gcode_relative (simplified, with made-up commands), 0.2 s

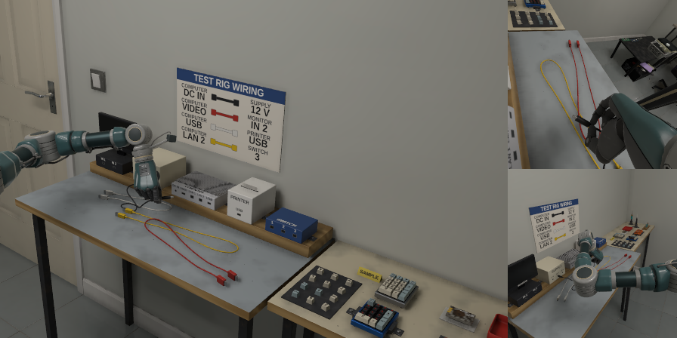R 41 -677 94, 8 -36 -93, -83 49 -26, 0, tips 18 39 107, 19 55 108, 7 45 62, -10 43 56, -22 42 51. Base. Camera -1419 38 903, 74 -55 -39, -58 -81 5

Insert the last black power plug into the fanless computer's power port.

G91 G1 X5.9 Y6.5 Z-0.3 A-3.4 B-5.8 C6.0 S0.0
M100 (base) -0.2 0.3 0.0
